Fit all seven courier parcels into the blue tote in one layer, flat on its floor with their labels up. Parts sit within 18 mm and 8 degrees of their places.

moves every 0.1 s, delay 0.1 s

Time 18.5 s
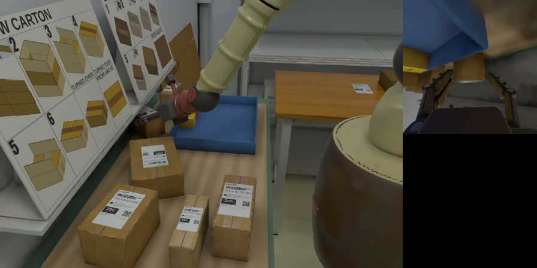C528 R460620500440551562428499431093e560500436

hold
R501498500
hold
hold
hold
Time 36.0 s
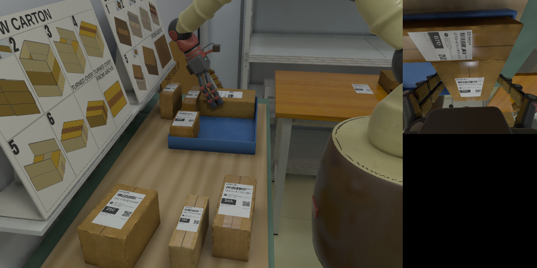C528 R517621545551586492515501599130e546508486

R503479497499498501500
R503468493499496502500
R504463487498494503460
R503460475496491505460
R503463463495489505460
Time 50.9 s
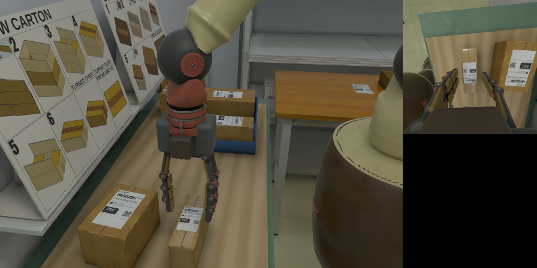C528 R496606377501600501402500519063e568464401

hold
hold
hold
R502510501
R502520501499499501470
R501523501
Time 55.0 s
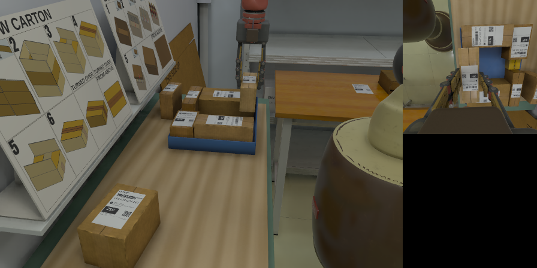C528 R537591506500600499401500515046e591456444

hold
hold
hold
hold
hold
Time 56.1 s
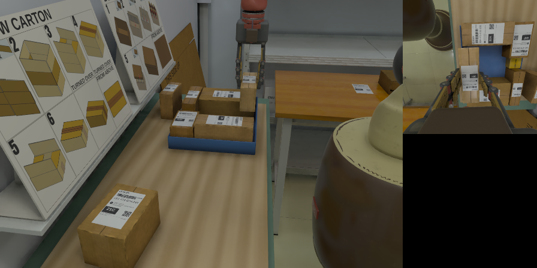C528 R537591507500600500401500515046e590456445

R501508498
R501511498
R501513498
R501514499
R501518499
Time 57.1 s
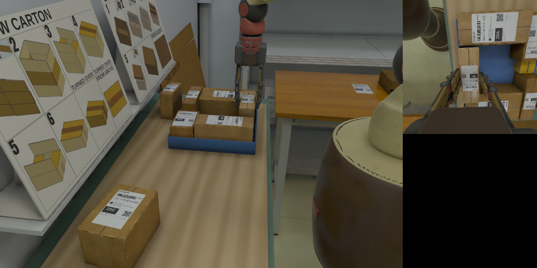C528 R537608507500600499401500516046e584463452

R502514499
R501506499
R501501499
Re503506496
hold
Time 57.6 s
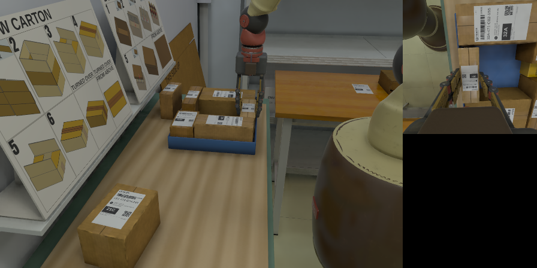C528 R538615507500600500401500516046e582465455

hold
R501499499500500500515
R501499499500500500508
hold
hold
hold
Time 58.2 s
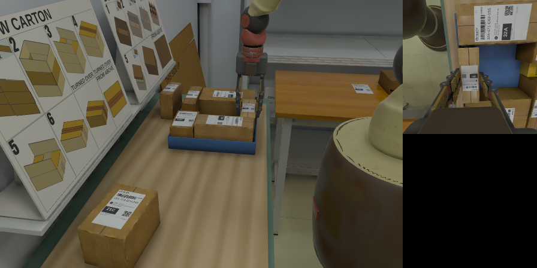C528 R538615507500600500401500516047e582466454

hold
hold
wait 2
R500491495500500500540
R500482491501499500540
R498474487501499500540
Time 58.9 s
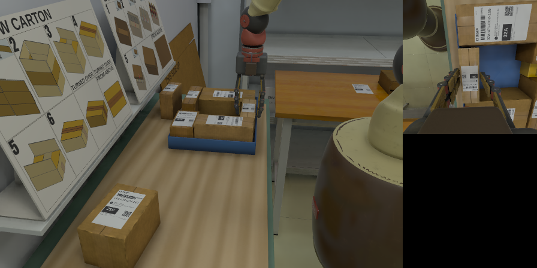C528 R538614506500600499401500516054e583466454

R496471481501499500540
R490468473501500500540
R485468465500500500540
R479475458500500501540
R476483455500501502540
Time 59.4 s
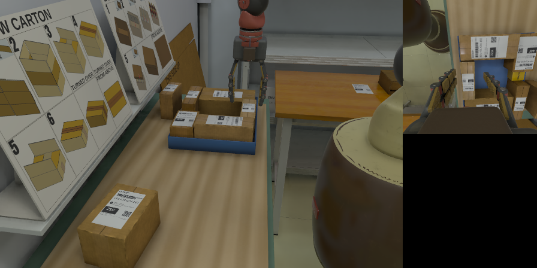C528 R534599494500600502401499515077e589457440

R473491454500501503539
R472496453500501504500
R472499453499502504500
R472500454499502504500
R471502454499502504500
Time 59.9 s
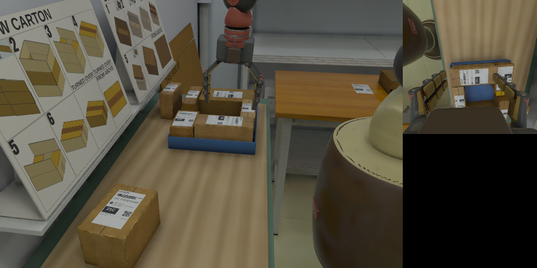C528 R519594469495600504402495517121e591455429

R471503454499502504500
R471504454499502504500
R471504454499501504500
R471504454499501504500
R470504455499502504500
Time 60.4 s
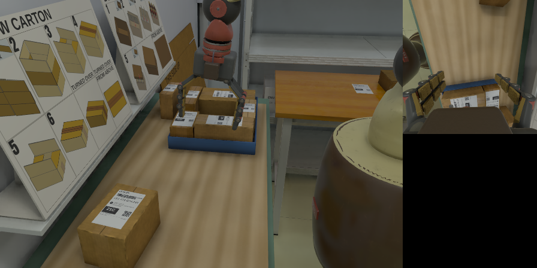C528 R503596445490599505403489521125e585456423

R471504455499502504500
R471505455499502504500
R471505455499502505500
R471506455500501505500
R471506455499501504500
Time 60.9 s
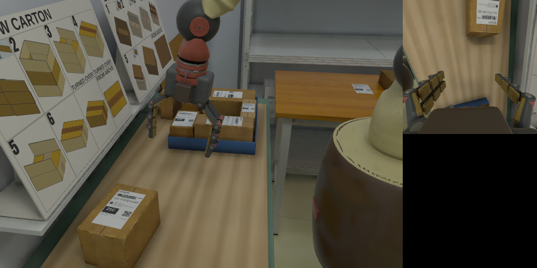C528 R487599420484598507405482525125e576459416

R471507456499502504500
R471508458499502504500
R474508462500501504500
R481506471
R488504481499500503500
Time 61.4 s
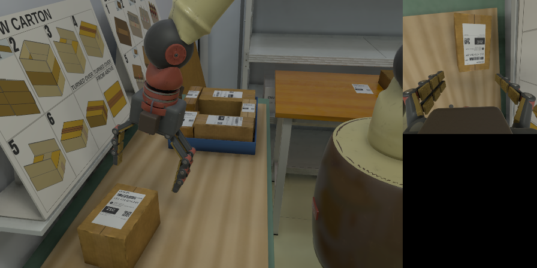C528 R472604397478597509407477528125e564466406

R494501492
hold
R501499501
hold
hold
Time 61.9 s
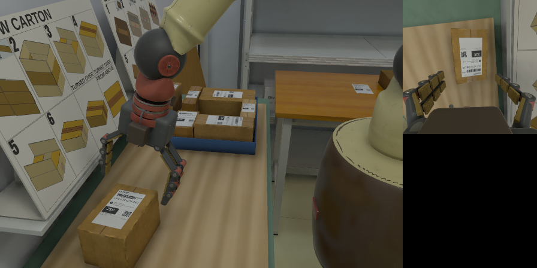C528 R468605392476597508407474528125e562468404

hold
R502498502
hold
hold
hold
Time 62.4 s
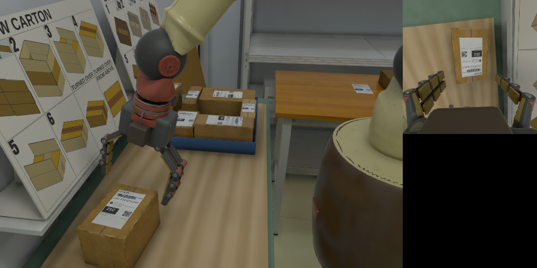C528 R468605392476597508407474528125e562468404

R499505502500501500500
R498512502
R497519503
R495520503500500501461
R496516502
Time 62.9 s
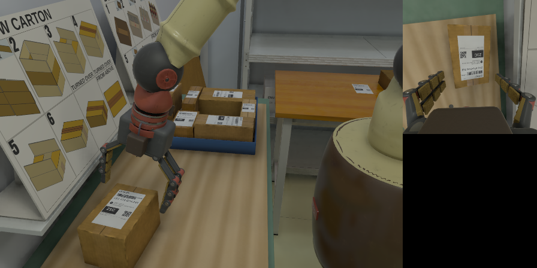C528 R467612392476597508408475529125e558471404

R498510501
R500504501500500500500
hold
hold
hold
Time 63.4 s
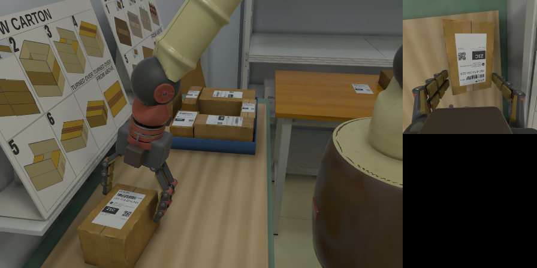C528 R466617393476597509408474529106e554474403

hold
hold
R508495508500503499500
R513490517500506498500
R519483529500510497500
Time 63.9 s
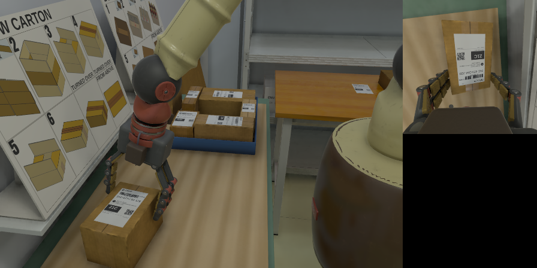C528 R467616395477597510408475531103e555473404

R523476538500513497500
R526474544501515497500
R526475546501516498500
R525477547501516499500
R524478548501516500500
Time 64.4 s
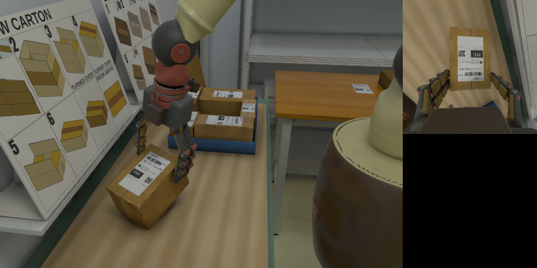C528 R480605416484598514418479554101e565465412

R524478548501517500500
R524478548501517500500
R523478549501516500500
R523480549501516500500
R523481550501517501500
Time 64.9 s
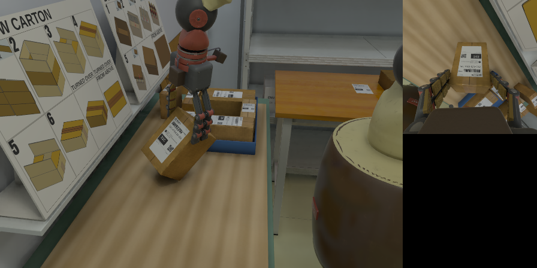C528 R492595442489598518438479576099e578459420

R523483550501517501500
R523484550501516501500
R524487551502517501500
R524490552502517501500
R524491552502517501500
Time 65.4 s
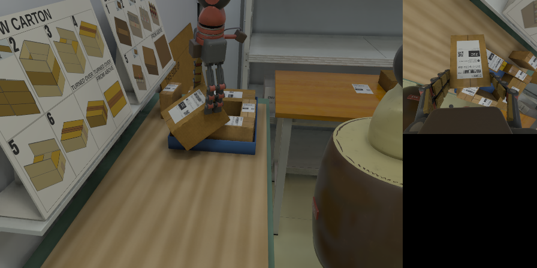C528 R504588469493598521465478591097e586455426

R524493551502517500500
R524495551502516500500
R524499552502517500500
R524502551503517500500
R524506548503515499500
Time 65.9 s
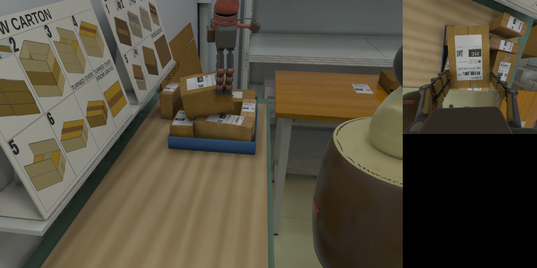C528 R516586497498597522495478597097e588456434

R523509543503514498500
R518509532503511498500
R510504520503506500500
R505499508502503500500
hold
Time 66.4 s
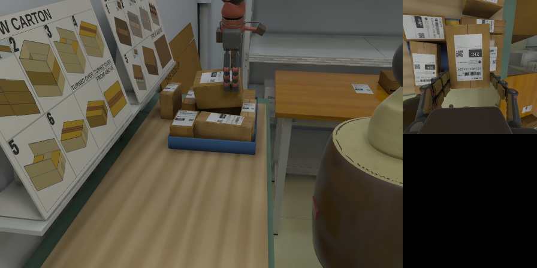C528 R525591515505597525514475596097e584459443

hold
R500497499
hold
hold
Re505508495
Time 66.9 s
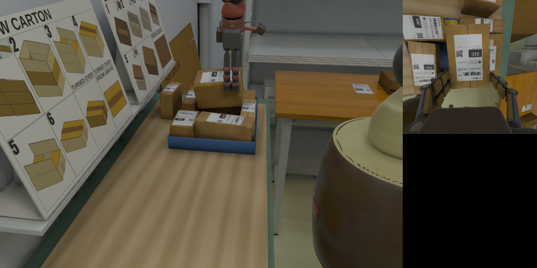C528 R525591515505597525515474596096e584459443

R500497498501500501500
R501497497
hold
hold
hold
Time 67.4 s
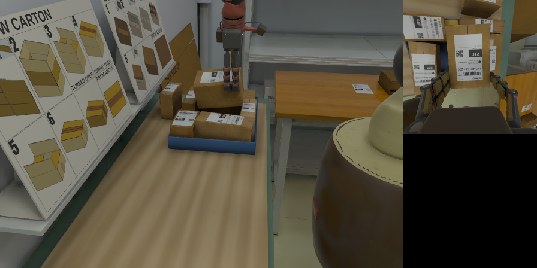C528 R525591515505597526515474595096e585460442

R501497499499500502500
R501497499498499503500
R501497499497500503500
R502497499497500503500
R502497500497500504500
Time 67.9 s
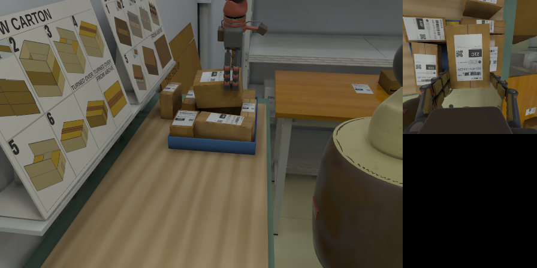C528 R525591515502598522515478596096e585460443

R501497500497500504500
R501497499497500503500
R502498499497500503500
R502497499497499504500
R502497499497499504500
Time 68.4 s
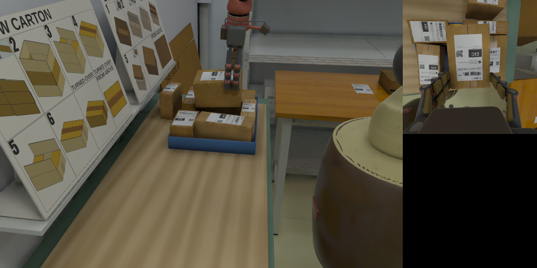C528 R525591515496599515515486598096e586460445

R502497499497500503500
R502497499496500503500
R501497500496500503500
R501498500497500504500
R502498499497500504500
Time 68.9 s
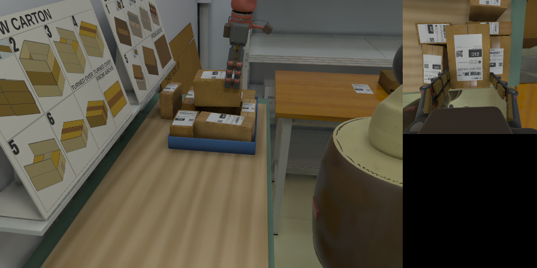C528 R526591515491599508515494599096e587459447

R502497499497500503500
R501497499498500503500
R501499499498500502500
R502505499
R502511499
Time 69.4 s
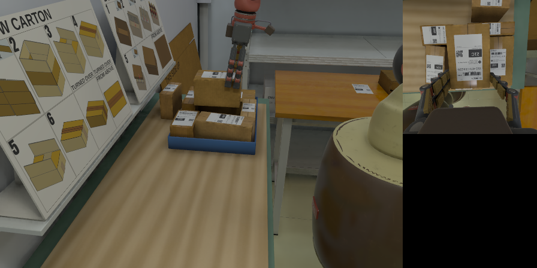C528 R526592515487599503515499599096e588460448

R502512498500500501500
R501509499
R501505499
R502503499
Re500507500
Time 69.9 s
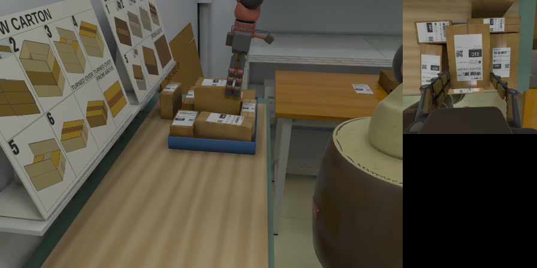C528 R526599515487599502515500599096e586462451

R501498499
hold
hold
R501499498
R501501498501500501500
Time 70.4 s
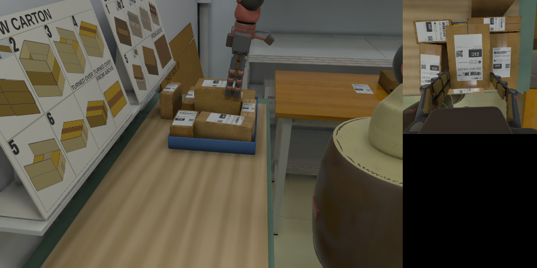C528 R526599515487599502515500599096e586463451

R501506498
R502510498
R502513499500500501500
R501513500
R501515499
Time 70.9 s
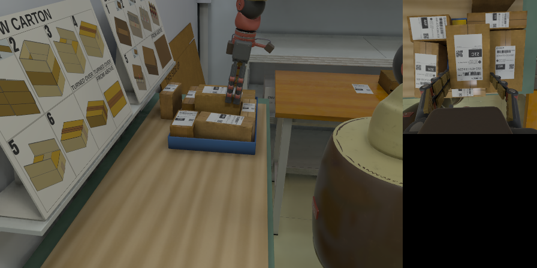C528 R527606515487599503515499599096e585465453

R501517499
R501513499
R500506499
hold
hold
